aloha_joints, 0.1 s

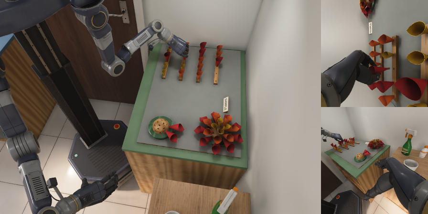R joints 17 44 -11 45 65 -104 -47, 500 -123 174, -55 42 -72, 52 85 10, 96, tips 15 -12 123, 21 106 124, 4 106 125, -13 107 122, -28 104 102. L joints 91 8 2 90 42 -72 -114, 185 633 104, 3 61 -79, -100 8 3, 11, tips 15 -28 124, 16 -65 125, 6 -44 64, -10 -41 57, -22 -41 52. Torso joints 697. Base. Camera 899 -103 1066, -45 34 -83, 65 76 -5
[1.580, 0.147, 0.039, 1.569, 0.736, -1.257, -1.997, 0.12, 0.015, -0.028, 0.124, 0.016, -0.065, 0.125, 0.006, -0.044, 0.064, -0.010, -0.041, 0.057, -0.022, -0.041, 0.052, 0.288, 0.773, -0.196, 0.785, 1.141, -1.816, -0.816, 1.00, 0.015, -0.012, 0.123, 0.021, 0.106, 0.124, 0.004, 0.106, 0.125, -0.013, 0.107, 0.122, -0.028, 0.104, 0.102, 0.697, 0.000, 0.000, 0.000]

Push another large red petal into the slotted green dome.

[1.496, 0.222, 0.038, 1.568, 0.637, -1.326, -1.798, 0.00, 0.016, -0.035, 0.122, 0.017, -0.057, 0.123, 0.006, -0.044, 0.064, -0.010, -0.041, 0.057, -0.021, -0.041, 0.051, 0.288, 0.773, -0.196, 0.782, 1.140, -1.814, -0.819, 1.00, 0.015, -0.012, 0.123, 0.021, 0.106, 0.124, 0.004, 0.106, 0.125, -0.013, 0.107, 0.122, -0.028, 0.104, 0.102, 0.698, 0.000, 0.000, 0.000]
